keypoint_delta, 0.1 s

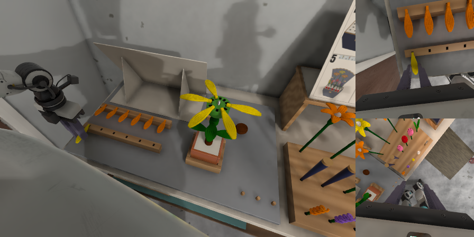R 390 228 14, 0 100 0, 20 0 -98, 63. L -363 517 351, 0 100 0, 95 0 -30, 21. Base. Head 28 50. Camera 1331, 0 77 64, 100 0 0

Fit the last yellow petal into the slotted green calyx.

L503480500480500506520500494 B500500500
